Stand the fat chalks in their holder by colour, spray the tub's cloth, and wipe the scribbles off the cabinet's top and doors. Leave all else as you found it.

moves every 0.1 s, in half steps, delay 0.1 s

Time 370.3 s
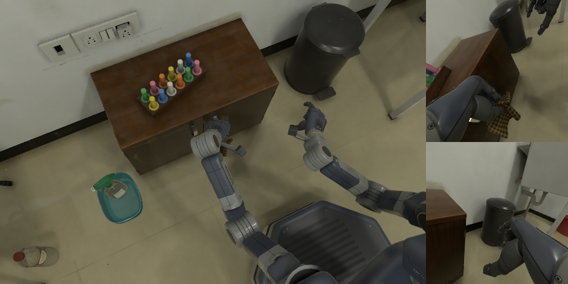C571 R588778370476584549552469579054t515499625i515594626m506543574r490540566l479539559e648785298 L516782346504600495461497408001t515464625i522448626m502448628r488453622l472451609e531771268

L490496491505516503500
hold
hold
hold
hold
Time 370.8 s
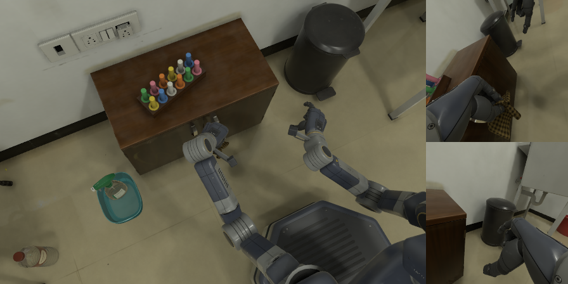C571 R588778370476584549552469579054t515499625i515594626m506543574r490540566l479539559e648785298 L514782344501600498452499412001t515464625i522448626m502448628r488453622l472451609e530770268

B500502500
B501507500
B501514500
B502522500
B502530499
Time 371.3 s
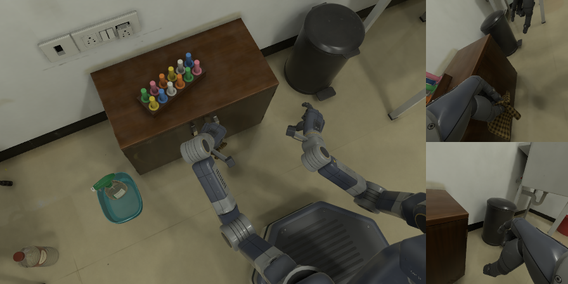C571 R584778369476584549552469579054t515499625i515594626m506543574r490540566l479539559e643785296 L510782343501600498452499412001t515464625i522448626m502448628r488453622l472451609e525770266

B503537499
B503543499
B503548499
B504553499
B505558499
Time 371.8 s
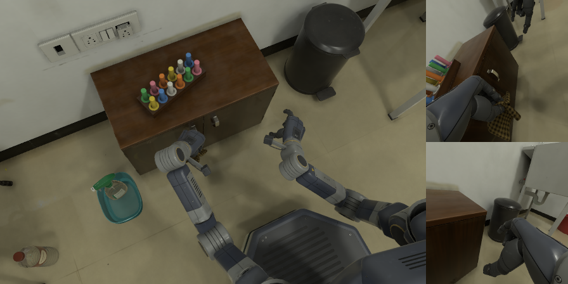C571 R563778361477584549552469579054t515499625i515594626m506543574r490540566l479539559e620785287 L490782335501600498452499412001t515464625i522448626m502448628r488453622l472451609e502770258

B505563499
B504566499
B505568499
B505570499
B505571499
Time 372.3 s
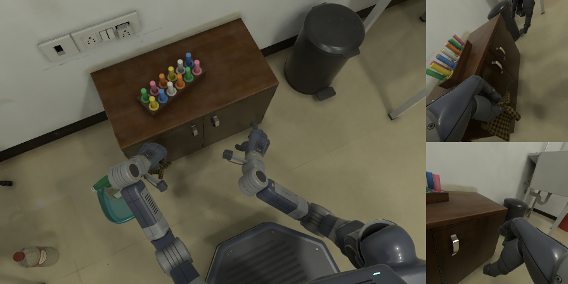C571 R531777348477584549553469579054t515499625i515594626m506543574r490540566l479539559e586785274 L457782323501600498452499413001t515464625i522448626m502448628r488453622l472451609e468770245

B505571498
B505570498
B505569499
B505566499
B505563499
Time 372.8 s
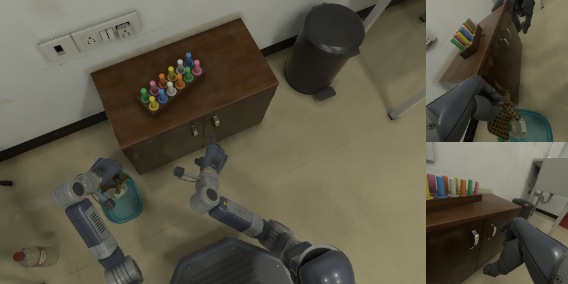C571 R495778335477584549553469579054t515499625i515594626m506543574r490540566l479539559e551785261 L421782310501600498451499413001t515464625i522448626m502448628r488453622l472451609e433770233

B504559499
B504555499
B504549499
B503543499
B502537499
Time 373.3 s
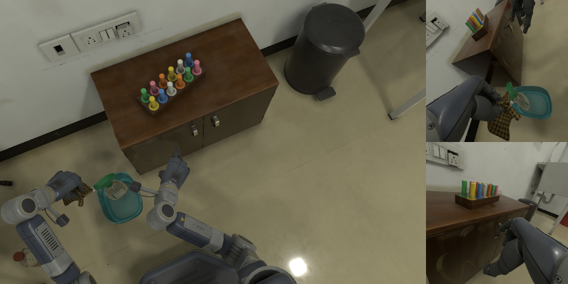C571 R467778325477584549553469578054t515499625i515594626m506543574r490540566l479539559e524785251 L393782300502600498451499413001t515464625i522448626m502448628r488453622l472451609e406770223

B502531499
B502523500
B502516500
B501508500
hold
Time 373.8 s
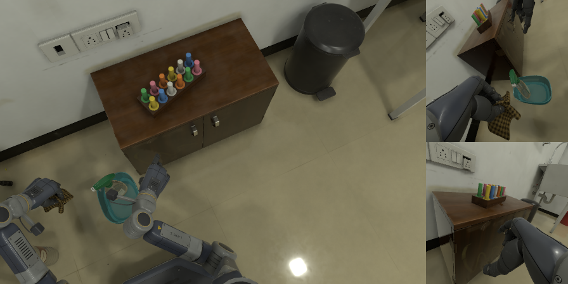C571 R455778320477584549554469578054t515499625i515594626m506543574r490540566l479539559e513785247 L381782296502600498451499413001t515464625i522448626m502448628r488453622l472451609e395770219

hold
hold
hold
hold
hold
R486508490500502508500 L506516499
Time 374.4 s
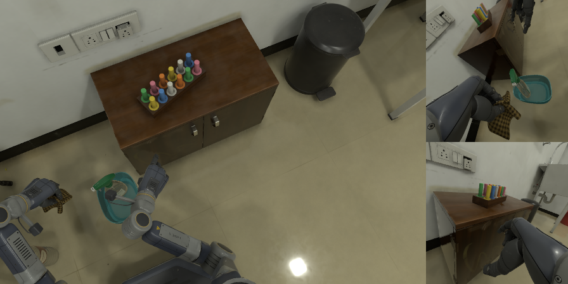C571 R455778320477584549554469578054t515499625i515594626m506543574r490540566l479539559e513785247 L381782296501600498451499413001t515464625i522448626m502448628r488453622l472451609e395770219

R470520480500504516500 L513534499
R454532470502506525500 L518550500501500502500
R441540463502510533500 L520556501503500503500
R429548454501510539500 L520552501
R424550450502510542500 L516542500501502502500
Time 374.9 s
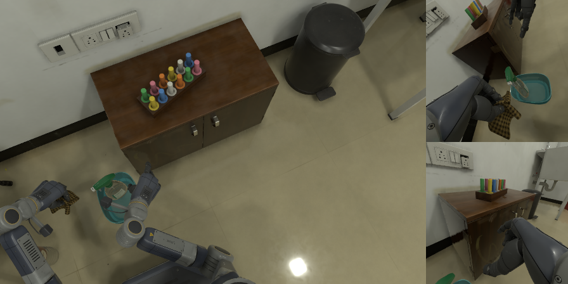C571 R440787312460576552565483574054t515499625i515594626m506543574r490540566l479539559e511785243 L385795296500600500451500413001t515464625i522448626m502448628r488453622l472451609e400776214

R427550453502510542500 L509522498
R432546457501510539500 L502506499
R445536466500508533500
R461526476501506523500
R481514487499504512500
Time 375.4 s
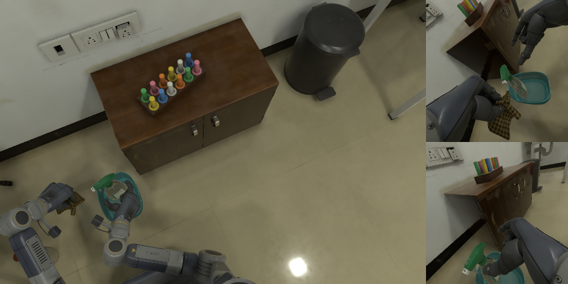C571 R424797302444560557573503568054t515499625i515594626m506543574r490540566l479539559e506785242 L386798296499600500450500413001t516464625i522448626m502448628r488453622l472451609e401777213

hold
R500498498
hold
hold
hold
R494510507t500503500i500497500
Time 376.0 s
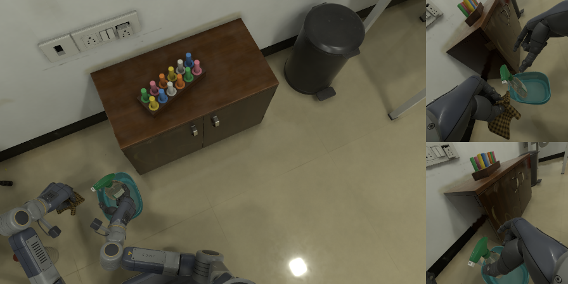C571 R422798301443559557573506568054t515499625i515594626m506543574r490540566l479539559e506785242 L386798296500600500450500413001t516464625i522448626m502448628r488453622l472451609e401777213

R488522514t500508501i500493501m500500498r500500498l500500498
R481536518t500503500i500497500m500501500r500501500l499500500
R476546523t500507500i500493500m500500498r500501498l500500499
R473550524500498500500t500499500i500501500m500500501r500500501l500500501
R475548525t500506500i500494500m500500499r500500499l501500499
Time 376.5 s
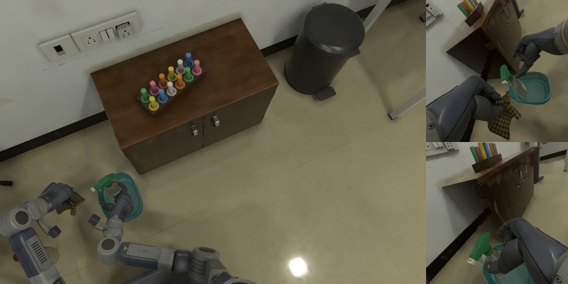C571 R417808306442559557573506568044t515506625i515587626m506543573r490541564l478539559e502783245 L386798296499600500450500413001t516464625i522448626m502448628r488453622l472451609e401777213

R478544523t500498499i500502499m500500502r500500502l500500501
R478536521t500500499i500500499r500500501
R479528519l500500501
R483524518t500501500i500498500
R486518515i500499500
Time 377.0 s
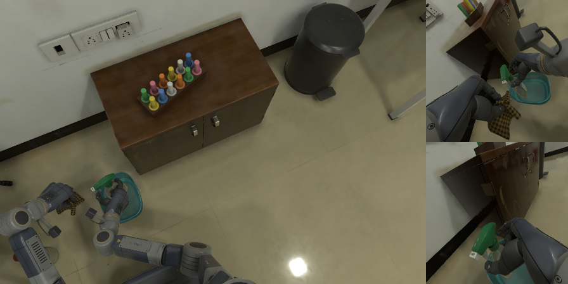C571 R410819313442559557573506568043t515507624i515586625m506543574r490541566l478539560e495780248 L386798296499600500450500413001t516464625i522448626m502448628r488453622l472451609e401777213

R489510510
R495504505
hold
hold
Rt500504500i500495500
R502500499t500512500i500487500
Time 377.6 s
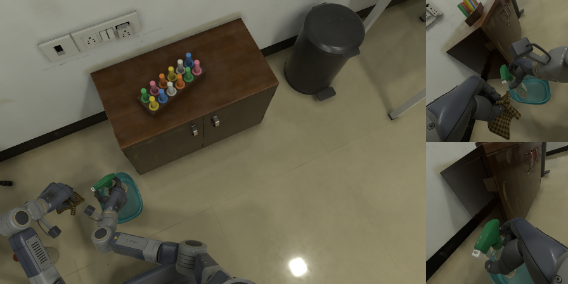C571 R409820314442559557573506568041t515508624i515585625m506543574r490541566l478539560e493778249 L386798296500600500450500413001t516464625i522448626m502448628r488453622l472451609e401777213

Ri500488500
Rt499500500i500492500
Rt500510499i501489499m500500499r500500499l501500499
Rt502525496i503477495m500500497r500500497l501500497
Rt502524496i502479495r500500498l500500498
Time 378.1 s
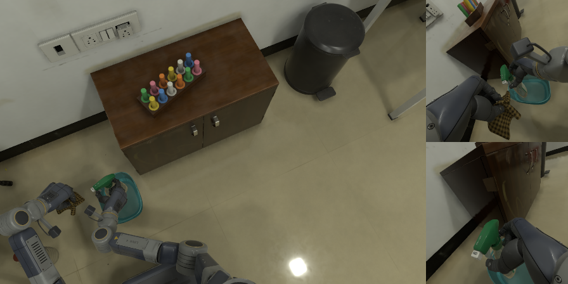C571 R410820313442559557573506568030t515514624i516576625m506543573r490541564l479539558e493779249 L386798296500600500450500413001t516464625i522448626m502448628r488453622l472451609e401777213

Rt501505500i500494500m500500501r500500501l500500501
R500496500t500492501i499505501
Rt500492500i500506500
Rt499496500i500504500l500500501
Rt499496500i500505500
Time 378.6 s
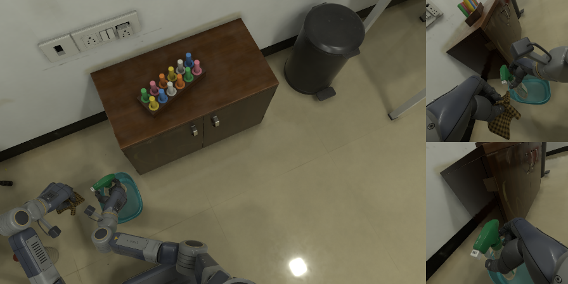C571 R409820313442559556573506568040t515507625i515580626m506543574r490541565l479539559e493779249 L386798296500600500450500413001t516464625i522448626m502448628r488453622l472451609e401777213

Rt500494500i500508500
Rt500495500
Rt500503500i500495500r500500501
Rt500511500i500489500
Ri500489500
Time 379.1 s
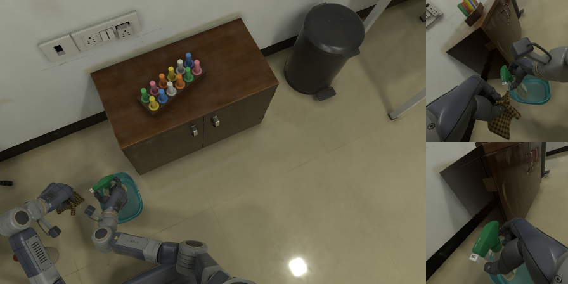C571 R409820313442559556573506568039t515507625i515580626m506543574r490540566l479539560e493779249 L386798296500600500450500413001t516464625i522448626m502448628r488453622l472451609e401777213

Rt500496500i500488500
Rt500503500i500494499
Rt502520498i502484496m500500498r500500497l500500498
Rt503536493i503476492m500500497l501500497
Rt503537492i504471490m500500497r500500497
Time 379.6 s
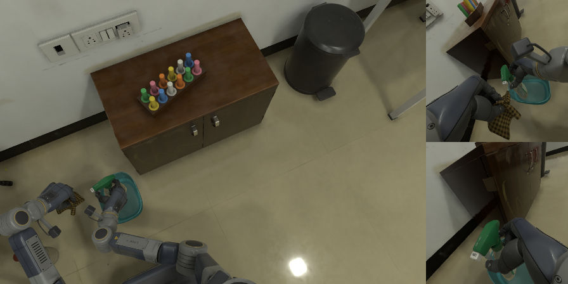C571 R410820314442559556573506568026t515516624i515571625m506543572r490540564l479539558e493779249 L386798296500600500450500413001t516464625i522448626m502448628r488453622l472451609e401777213

Rt502522496i503479494
Rt500501500i501496499m500500501r500500501l500500501
Rt500492501i500504501m500500502
Rt500492500i500504500l499500501
Rt499497500i500501500
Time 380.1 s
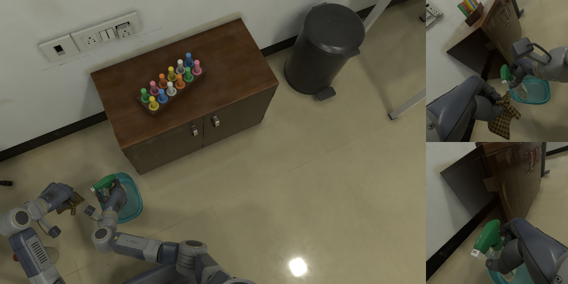C571 R409820314442559556573506568035t514509624i515576625m506543572r490540564l479539558e493779249 L386798296500600500450500413001t516464625i522448626m502448628r488453622l472451609e401777213

Rt500497500i500502500
Rt501493500i500512500m500500501r500500501l501500501
hold
Rt501497500i500507500m500500501r500500501
Rt500502500
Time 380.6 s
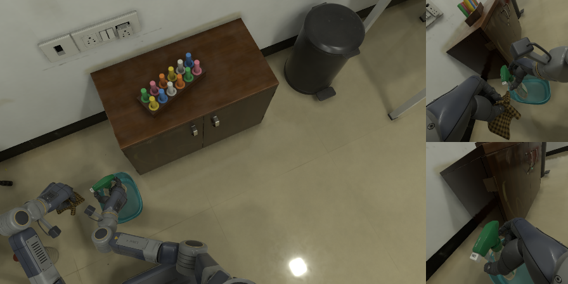C571 R409820314442559557573506568048t515502624i515587625m506543574r490540565l479539559e493779249 L386798296500600500450500413001t516464625i522448626m502448628r488453622l472451609e401777213

Rt500505500i500495500m500500501r500500501
Rt500512500i500487500
Rt500512500i500488500
Rt500498500i500488500
Rt500504500i500495500
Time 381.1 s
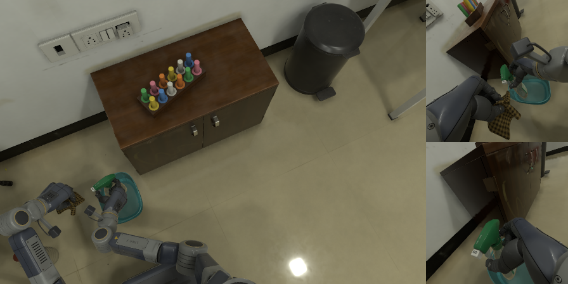C571 R409820313442559556573506568035t515509625i515576626m506543574r491540566l479539559e493779249 L386798296500600500450500413001t516464625i522448626m502448628r488453622l472451609e401777213

Rt501519498i502484497m500500497r500500498l500501498
Rt503536493i503475492r500500497l500500497
Rt503537492i504470490m500500497l501500497
Rt503522496i503479494m500500498
Rt501501500i501496500m500500501r500500501l500500501
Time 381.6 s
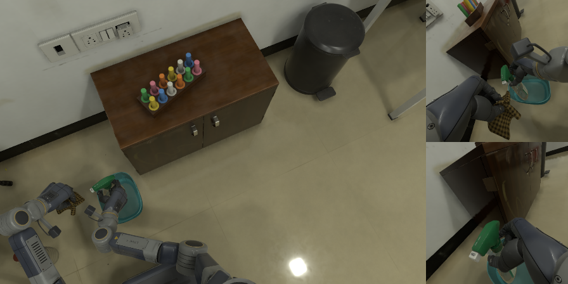C571 R410820313442559556573506568021t515520624i516570624m507543571r491540563l479539556e493779249 L386798296500600500450500413001t516464625i522448626m502448628r488453622l472451609e401777213

Rt499492501i499504501
Rt499493500i499504500
Rt499497500i500502500
Rt499498500i500503500
Rt500490500i500515500m500500501r500500501l500500501
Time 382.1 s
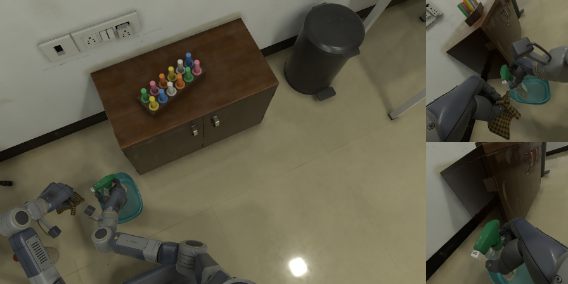C571 R409820314442559557573506568037t514508624i515577626m507543572r491540564l479539557e493779249 L386798296500600500450500413001t516464625i522448626m502448628r488453622l472451609e401777213

Rt501487500i500515500m500500502l500500502
Rt501489499r500500501
Rt501499500
Rt500505500
Rr499500501
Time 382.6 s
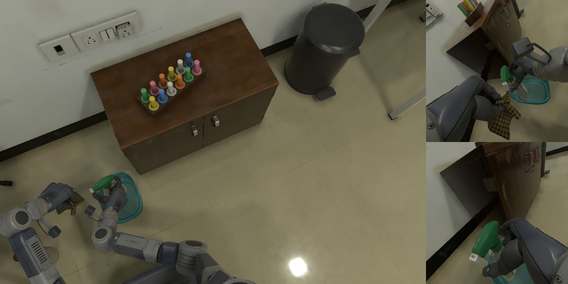C571 R410820314442559557573506568054t515498624i515592626m506543574r491540565l479539559e493779249 L386798296500600500450500413001t516464625i522448626m502448628r488453622l472451609e401777213

hold
hold
hold
hold
R505494495
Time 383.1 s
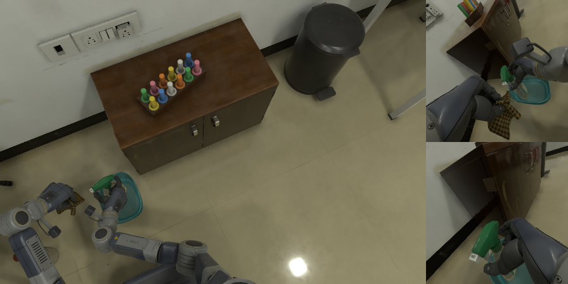C571 R409820313442559556573506568051t515501624i515592626m506543574r490540566l479539559e493779249 L386798296500600500450500413001t516464625i522448626m502448628r488453622l472451609e401777213

R511488490
R514482487e516506500
R514478487
R517470482
R522460477
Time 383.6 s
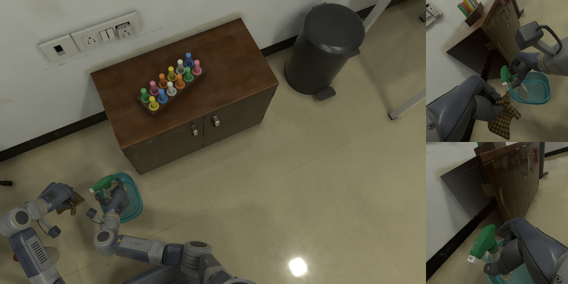C571 R413815310442559556573506568051t515501624i515592626m506543574r490540566l479539559e498781248 L386798296500600500450500413001t516464625i522448626m502448628r488453622l472451609e401777213

R527452474
R530448472499500496500
R526442469497496487500
R522434470493492478500
R518424469488488464500
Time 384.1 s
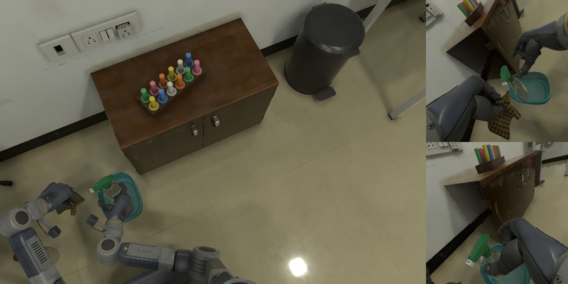C571 R420800302446566553571501571051t515501624i515592626m506543574r490540566l479539559e503783245 L386798296500600500450500413001t516464625i522448626m502448628r488453622l472451609e401777213

R514416470483484453500
R514414470480480446500
R514416470479480443500t500501500e440458549
R512432478482484454500t500505500i500495500m500500499r500500499e446462534
R508448485487488468500t501500500i500501500m499500500r501500500e451484482
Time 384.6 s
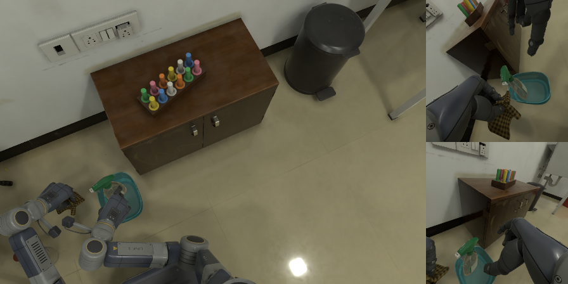C571 R425780294476591533555485582049t515503624i515591626m506543574r490540566l479539559e491775254 L386798296500600500450500413001t516464625i522448626m502448628r488453622l472451609e401777213

R509458488488488472500t500499500i500500499e449500438
R511462488488490472500t500501500i500500499m500500501e447498429
R519456490487486468500t500501500i500499500e444488428
R532444489481480460500t500511500i500490501m500500499r499500499l500500499e436476426
R546442491478476455500t500501500i500497501m500501500r499500500l501500500e438470433 L504494499498496500500
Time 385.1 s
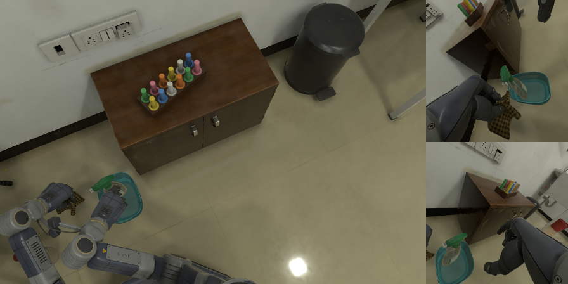C571 R431768290501598518538483591045t515506625i515588625m506543574r490540566l479539559e476773235 L386798296500600500450500413001t516464625i522448626m502448628r488453622l472451609e401777213

R559444494476470455500t500509500i500489500m500500499r500500499l500500499e454470454 L511486497494486499500
R573450504477466461500t500498500i500502500m500500501r500500501l500500501e470478470 L522476493486476499500
R585462513481462470500e485490476 L532466489480464497500
R594476521485462478500e496498476 L538458489474454496500
R598488528491462487500e500502475 L543452486472446495500m503515492
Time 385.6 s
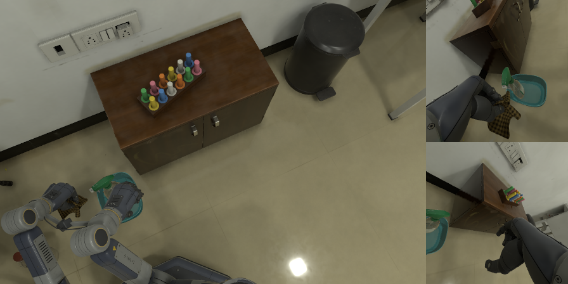C571 R452756292528596505504494600042t515508625i515586626m506544575r490540566l478539560e468768226 L393791293504599486475487404001t515464625i522448626m502448628r488453622l472451609e403776215

R599498533495462497500e500502473 L545452484470442495500
R599508535499464504500e504504484 L543452484470440495500
R587512532501468506500e509508504 L538456487476446496500
R560510523503478505500 L527472492484464498500
R535504515503488503500 L516484496490478498500
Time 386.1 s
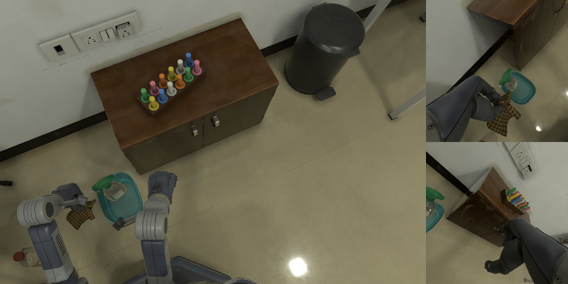C571 R475758300524597511474495596043t515507625i515587626m506544575r490540566l478539560e470769224 L403780289519593470520466408002t515464625i522448626m505447628r488453622l472451609e407772223

R526504511503492503500 L509486496494482499500
R526506511503492503500 L512486495494484499500
R526506511503492505500 L512486495494484499500
R526504511501492504500 L512482501497484497500e458484502
R530506512503490505500 L513482497495480497500e408472490
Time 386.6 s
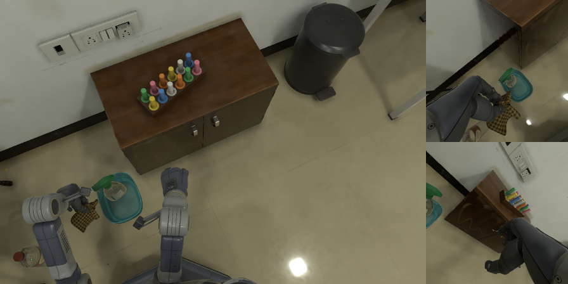C571 R482760304519597515467492594043t515507625i515587626m506544575r490540566l478539560e472771228 L407776289526591469534461414002t515464625i522448626m505447628r488453622l472451609e405770225

R549512520506484510500 L517482490488468497500e389454489
R569518529509478515500 L526474488486454497500e391432498
R578520534511476515500 L530468489487444495500e406420506
R580520534513476515500 L530468489489438495500e428420509
R569518529513478515500 L527470490493436494500e450428510
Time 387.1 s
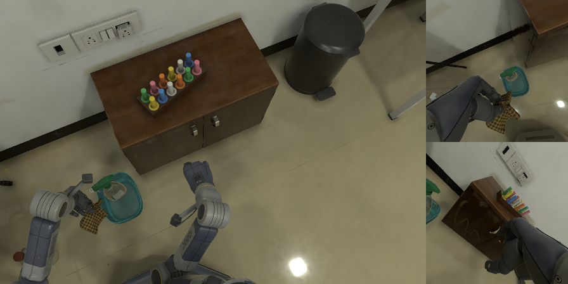C571 R499764312504597525451480585043t515507625i515587626m506544575r490540566l478539560e477773239 L414769286541587474565452441002t514464625i522448626m505447628r488453622l472451609e379753225

R552514521509484513500e528504544 L524472494497434495500e467442510
R532506512506490508500 L521476499503434497500e481460510
R513502505 L516484502509436496500e490478506
L509492506516436496500e492490498
L503500513521438497500e499506494
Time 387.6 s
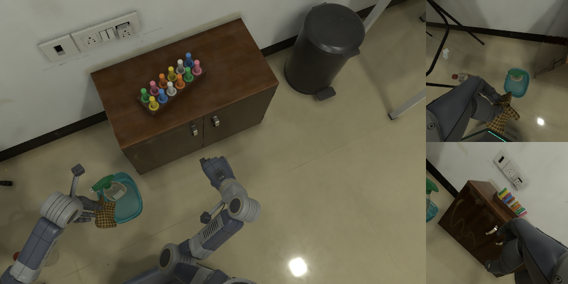C571 R507767315496595530445473579043t515507625i515587626m506544575r490540566l478539560e481774246 L419764288551586508586451485002t513464625i522449626m505447628r488453622l472451609e374743226

L498510518528442497500e505526487
L492520523532444494500e507542479
L485528527537446493500e508552469
L480534532541450492500e510558459
L477538534544454490500e512560451
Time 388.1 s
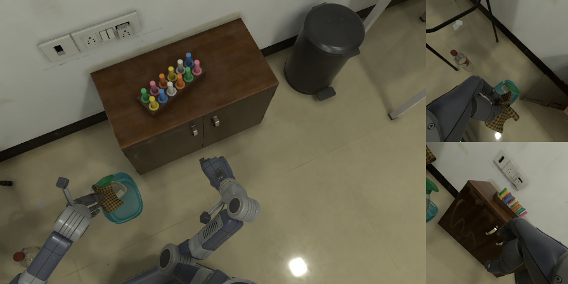C571 R507767315496595530446473579043t515507625i515587626m506544575r490540566l478539560e481774246 L415770297538572558583446513002t513464625i522449626m505446628r488452622l472451609e375754219

L477538534542460490500e520562451
L481532528535468492500e533564457
L484524523527476492500e542560463
L490516514517486496500e533540475
hold
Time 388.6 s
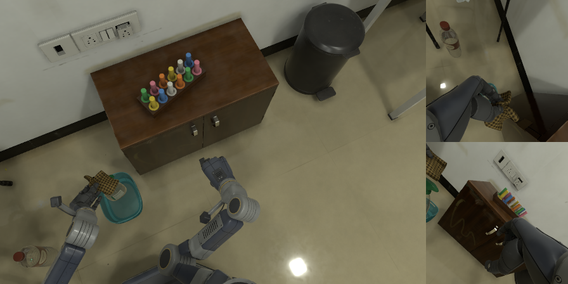C571 R507767315496595530446473579043t515507625i515587626m506544575r490540566l478539560e481773246 L410777305524549584574435517002t513464625i522449626m505446628r488452622l472451609e383769209

hold
L499498498
hold
hold
hold
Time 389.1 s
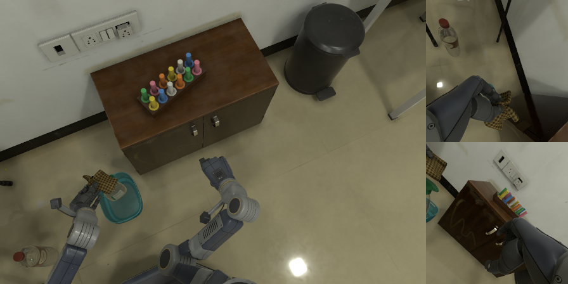C571 R507767315496595529446473579043t515507625i515587626m506544575r490540566l478539560e481773246 L410777305523549584575435517002t513464625i522449626m505446628r488452622l472451609e384770208

hold
hold
hold
hold
hold
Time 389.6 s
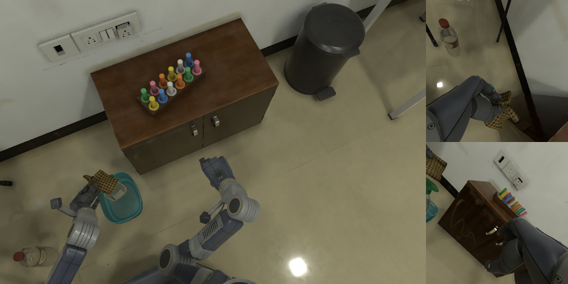C571 R507767315496595529446473579043t515507625i515587626m506544575r490540566l478539560e481773246 L410777305523549584575435517002t513464625i522449626m505446628r488452622l472451609e384770209

hold
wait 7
B500497500
B500491500
L502498500500498500500 B499483501
B498474501
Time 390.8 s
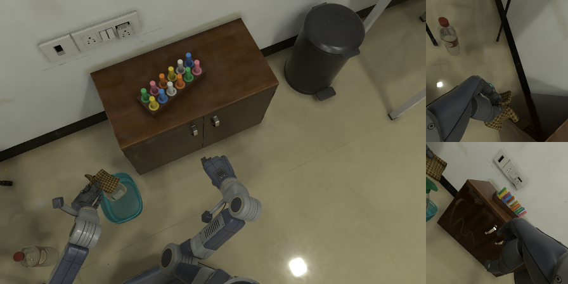C571 R510766317496595530445473579043t515507625i515587626m506544575r490540566l478539560e485773247 L413777306523549584574435517002t513464625i522449626m505446628r488452622l472451609e387770210

B498467501
B497460502
B497454502
B497449502
B497444502
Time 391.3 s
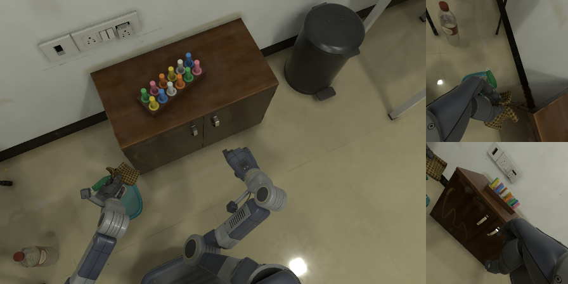C571 R530766325496595530445473579043t515507625i515587626m506544575r490540566l478539560e506773255 L434777313522549584574435518002t513464625i522449626m505446628r488452622l472451609e408770218

B496440502
B496436502
B496433503
B496430503
B495429503
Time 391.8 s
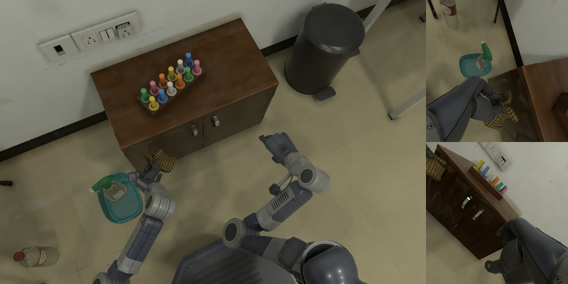C571 R562767338496595529444473579043t515507625i515587626m506544575r490540566l478539560e538773268 L466777326521549585574435519002t513464625i522449626m505446628r488452622l472451609e441770229

B495429503
B496429503
B496430502
B496433502
B496436502
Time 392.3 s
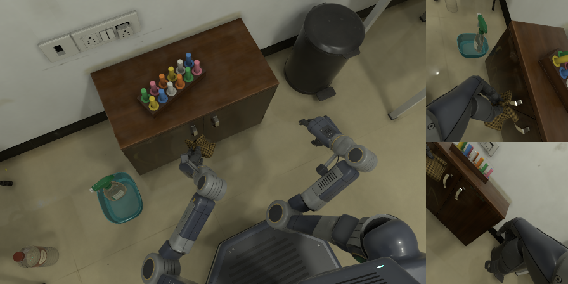C571 R600767354495595529443473578043t515507625i515587626m506544575r490540566l478539560e573773282 L503777340520549585574435520002t513464625i522449626m505446628r488452622l472451609e477770243

B496439503
B496443503
B497449502
B497455501
B498460501
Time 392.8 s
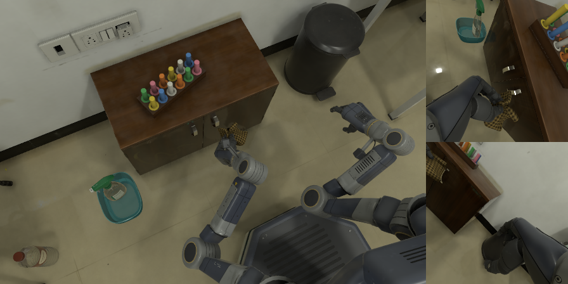C571 R623767364495595529443473578043t515507625i515587626m506544575r490540566l478539560e601773294 L527777350520549585574436520001t513464625i522449626m505446628r488452622l472451609e504770253

B498467502
B498474501
B499482501
B499489500
hold
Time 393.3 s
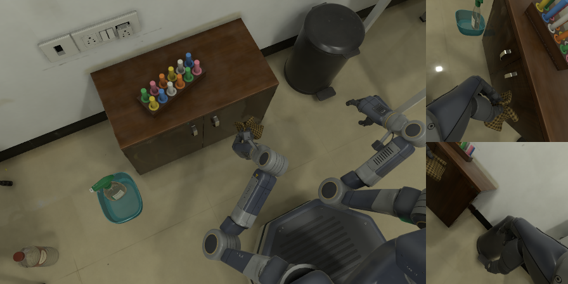C571 R635767369495595529443473577043t515507625i515587626m506544575r490540566l478539560e612773299 L539777354519549585574436521002t513464625i522449626m505446628r488452622l472451609e516770258

hold
hold
hold
hold
hold
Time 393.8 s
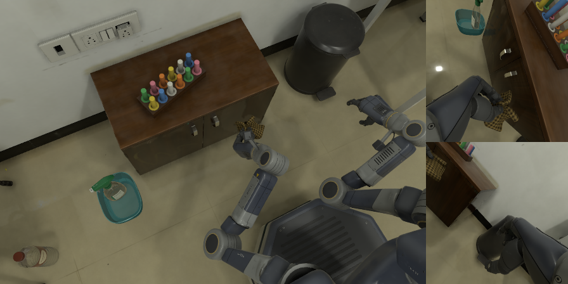C571 R635767369495595529443473577043t515507625i515587626m506544575r490540566l478539560e612773298 L539777354519549585574435520002t513464625i522449626m505446628r488452622l472451609e516770258

hold
hold
hold
hold
hold
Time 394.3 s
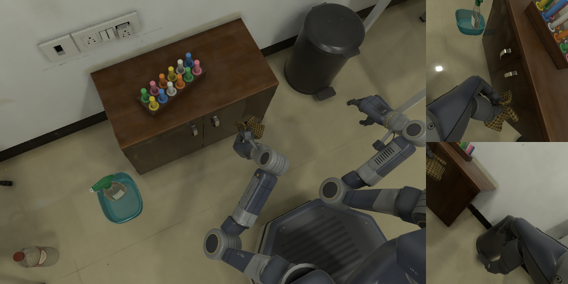C571 R635767369495595529443473577043t515507625i515587626m506544575r490540566l478539560e612773298 L539777354519549585574435520001t513464625i522449626m505446628r488452622l472451609e516770258

hold
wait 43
L492514498e514516487
L484534498500498500500e525530473
L474554498
L466568498500496500500
